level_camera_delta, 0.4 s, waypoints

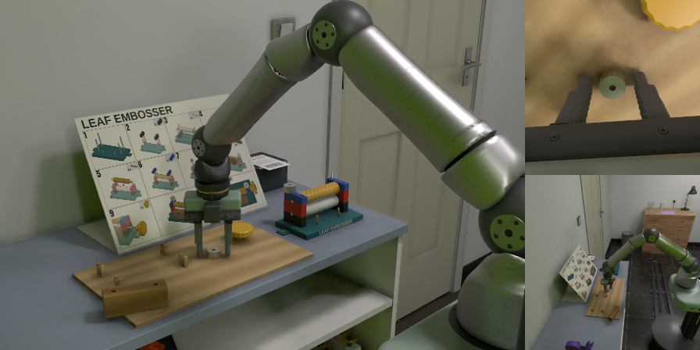R -97 550 1162, 0 100 0, 100 0 4, 45. Base. Camera 576, 0 32 95, 100 0 0

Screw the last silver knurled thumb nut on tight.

R500500499500500500460
